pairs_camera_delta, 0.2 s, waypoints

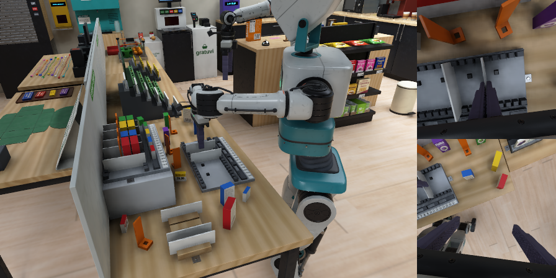R 96 -329 1441, 3 87 49, 22 -48 85, 128. L -34 28 1302, 3 87 48, -30 -45 84, 3. Base. Camera 706, -3 -87 -49

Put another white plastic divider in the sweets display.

R: position x=+0 y=+0 z=+0 | L: position x=-1 y=+1 z=+0 rotation rx=+0.0 ry=+0.1 rz=+0.0 grip=+11 | base forward=+0 left=+0 turn_left=+0.0
